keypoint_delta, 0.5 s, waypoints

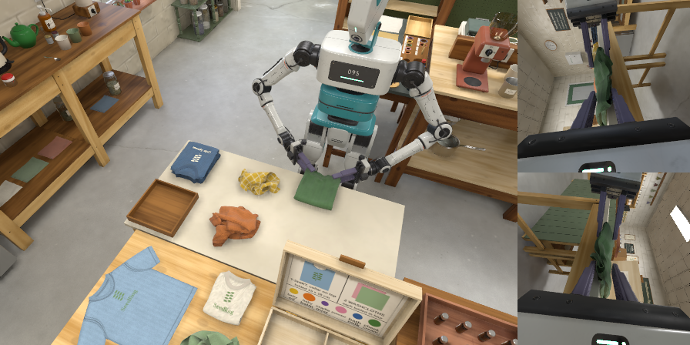R 259 1213 1023, 47 4 -88, -2 -100 -6, 38. L 363 1214 980, -95 5 -30, 3 100 6, 36. Base. Camera 2018, 0 76 64, 100 0 0

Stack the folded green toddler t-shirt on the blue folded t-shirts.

R500499500499496501499508501 L501500500499492500499510501 B500500499
